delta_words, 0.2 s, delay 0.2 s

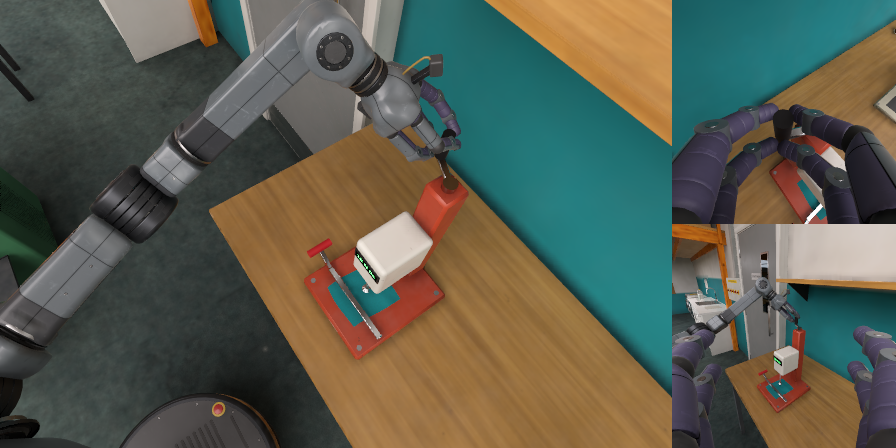R 71 393 -207, 8 7 99, 100 -5 -8, 151, tips 22 -87 176, 22 87 176, -22 87 176, -22 -87 176. L 194 539 432, 73 68 -6, -9 0 -100, 9, tips 22 13 176, 22 -15 177, -22 -15 177, -22 2 172. Camera 1845, 2 89 45, 100 -3 0

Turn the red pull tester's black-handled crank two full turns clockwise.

R right 2 tipaway 0 L right 62 down 1 near 21 ccw 1 tipright 1 close 9t500490496i500504499m500502500r500516507
